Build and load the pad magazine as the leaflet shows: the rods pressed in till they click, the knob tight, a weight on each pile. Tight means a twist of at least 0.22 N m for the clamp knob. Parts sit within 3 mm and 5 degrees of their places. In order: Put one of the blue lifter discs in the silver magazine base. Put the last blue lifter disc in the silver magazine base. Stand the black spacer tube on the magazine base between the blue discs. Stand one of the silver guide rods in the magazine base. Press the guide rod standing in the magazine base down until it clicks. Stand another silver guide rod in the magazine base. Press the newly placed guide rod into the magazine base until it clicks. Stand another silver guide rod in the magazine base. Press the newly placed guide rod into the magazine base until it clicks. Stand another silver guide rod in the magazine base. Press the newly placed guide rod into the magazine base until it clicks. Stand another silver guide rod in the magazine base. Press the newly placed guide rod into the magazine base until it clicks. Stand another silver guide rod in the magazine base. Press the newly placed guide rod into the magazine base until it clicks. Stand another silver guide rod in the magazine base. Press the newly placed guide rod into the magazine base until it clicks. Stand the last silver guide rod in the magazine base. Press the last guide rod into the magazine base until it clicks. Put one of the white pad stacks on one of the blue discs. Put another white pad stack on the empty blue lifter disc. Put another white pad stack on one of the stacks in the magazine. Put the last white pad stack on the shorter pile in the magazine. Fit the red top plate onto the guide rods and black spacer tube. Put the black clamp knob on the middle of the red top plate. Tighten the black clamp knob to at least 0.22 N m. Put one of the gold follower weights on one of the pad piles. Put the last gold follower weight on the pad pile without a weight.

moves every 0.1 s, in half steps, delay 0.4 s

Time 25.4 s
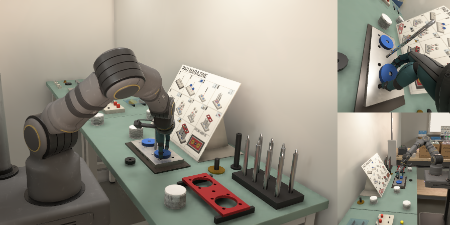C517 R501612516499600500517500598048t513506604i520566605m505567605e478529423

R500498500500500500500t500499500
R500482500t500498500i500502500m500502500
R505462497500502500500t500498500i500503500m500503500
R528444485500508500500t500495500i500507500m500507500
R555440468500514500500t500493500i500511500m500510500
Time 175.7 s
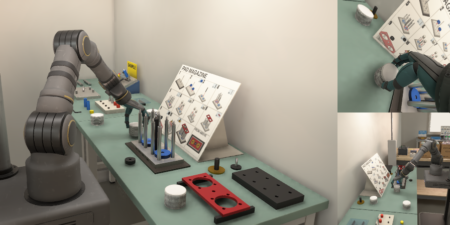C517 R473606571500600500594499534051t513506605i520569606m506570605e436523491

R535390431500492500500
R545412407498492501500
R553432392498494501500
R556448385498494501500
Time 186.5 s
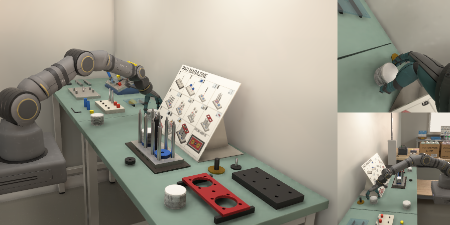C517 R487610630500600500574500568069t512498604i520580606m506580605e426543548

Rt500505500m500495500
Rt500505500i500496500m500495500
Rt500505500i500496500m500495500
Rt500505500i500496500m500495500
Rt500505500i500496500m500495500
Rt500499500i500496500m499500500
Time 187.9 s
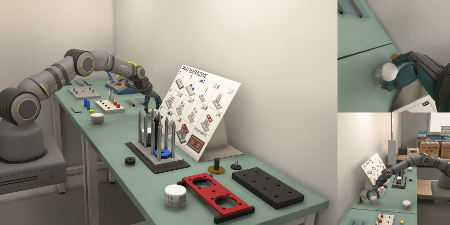C517 R487610630500600500574500568052t513507605i520572606m505571605e426543548

hold
R501478497
R501454497
R501418497500502500500
R500394496500504500500
R502378483500506500500
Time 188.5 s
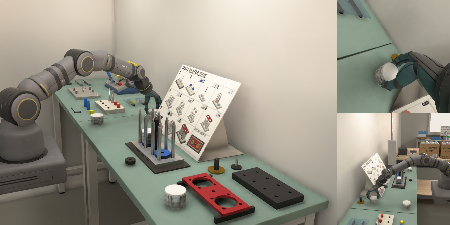C517 R487610630500600500574500568051t513507605i520571606m505571605e426543548

R505376463500508500500
R509396429500508500500
R513424398498508501500
R517448375498508501500
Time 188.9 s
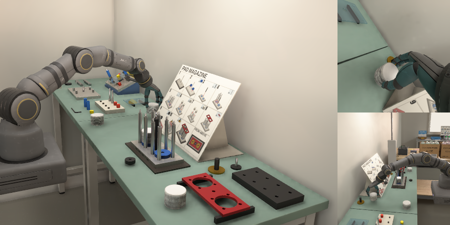C517 R487599630500600500574500567051t513507605i520571606m505571605e425540546

R518462365499508503500
R518468361501508502500
R517470359500508500500
R517472359500508500500
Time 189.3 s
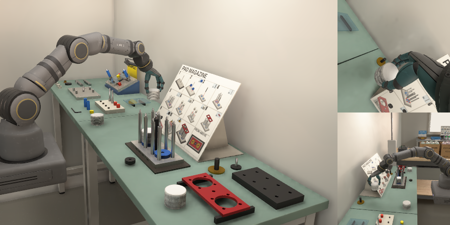C517 R488582621501600500577500564051t513507605i520571606m505571605e422529539

R516472362498506501500
R519472362498506501500
R518470361498506501500
R518472361498508501500
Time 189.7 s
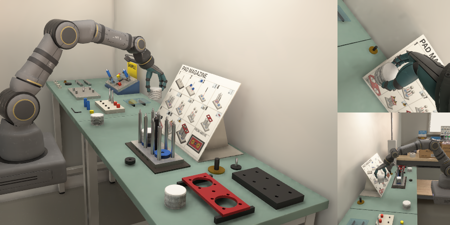C517 R491576599500600500580499560051t513507605i520571606m505571605e417517525

R518470361498508501500
R517472363498508501500
R519472362498508501500
R519472362500508500500
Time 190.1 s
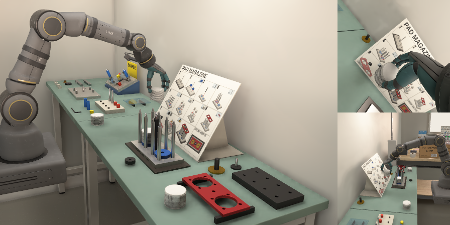C517 R493572576501600500582499557051t513507605i520571606m505571605e411510513

R518472361501508502500
R518470361
R517474363498506501500
R516494371498508501500
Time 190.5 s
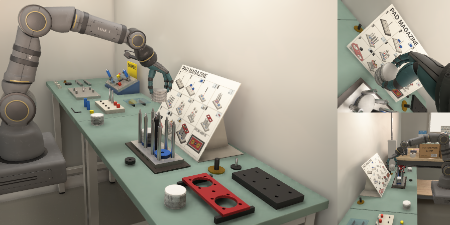C517 R496567554501600500584500554051t513507605i520571606m505571605e405507506

R515520385498508501500
R512544416500508500500
R507554451500506500500
R503542480t501511499i498495499m500494499
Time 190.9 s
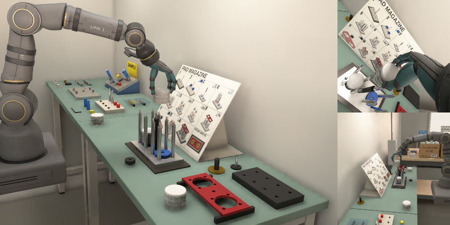C517 R499562531500600500586500550051t513507605i520571606m505571605e401506502

hold
hold
hold
R502500499
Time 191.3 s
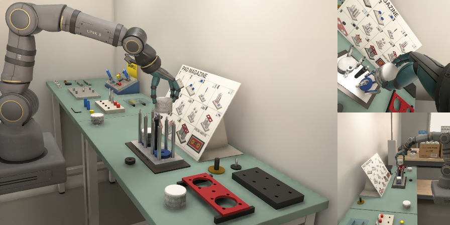C517 R501567515500600500588500547051t513507605i520571606m505571605e402506501

hold
R503500501498500501500
R504502503496500500500
R504510503
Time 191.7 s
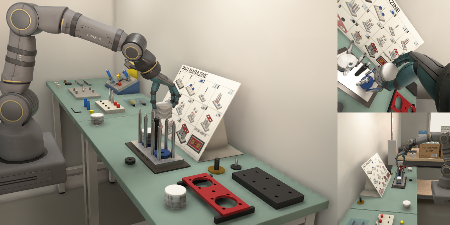C517 R501570515500600500589500546051t513507604i519571605m505571605e402506501

R501520502
R500530500
R500534500
R503546501
R503562501
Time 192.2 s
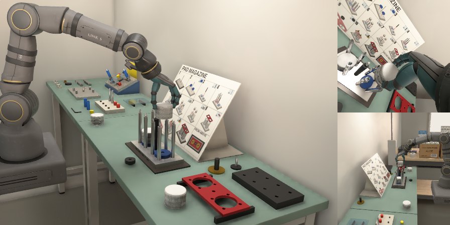C517 R501571515500600498589501546051t513507604i519571605m505571605e403506501

R502580499
R500596500
R499600498
R499594498t499511499i500495500
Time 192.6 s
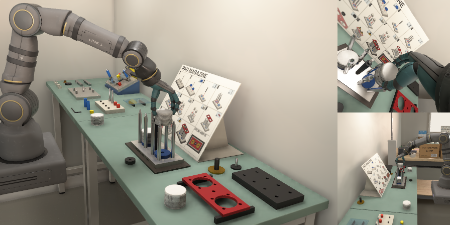C517 R501577515500600498589501546051t513507604i519571605m505571605e404507501

R500576500
R502556499
R500536500
hold
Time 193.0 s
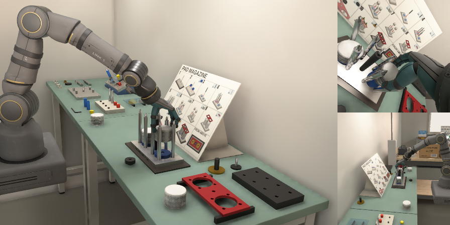C517 R501592515500600498589501546051t513507604i519571605m505571605e409508501

hold
hold
hold
hold
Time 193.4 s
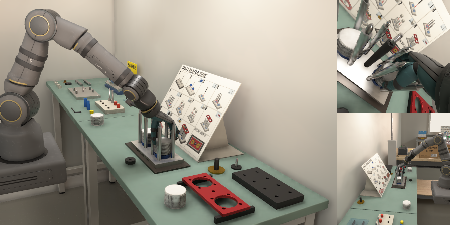C517 R501601515500600498589501546051t512507604i519571605m505571605e414510500

R503500501
R504502503
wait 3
R501502502500502500500t500506500i500498500m500497500
Rt500501500i500501500m500500501
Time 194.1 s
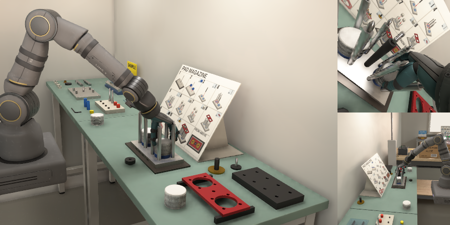C517 R501602515500600498589501546051t512507604i519571605m505571605e415510500

Rt500499500m500501500
R500498500t500499500i500502500m500502500
R500480500t500498500i500502500m500502500
R500456500t500497500i500503500m500503500
R502428499t501492500i500508500m500508500
R502406499500502500500t501494500i500507500
R503388496500506500500
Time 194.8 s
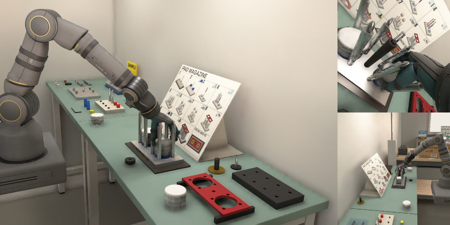C517 R501602515500600498589501545054t512505604i520572605m505572605e415510500

R504380486500510500500
R508404452500512500500
R512442416501514502500
R518490386501514502500
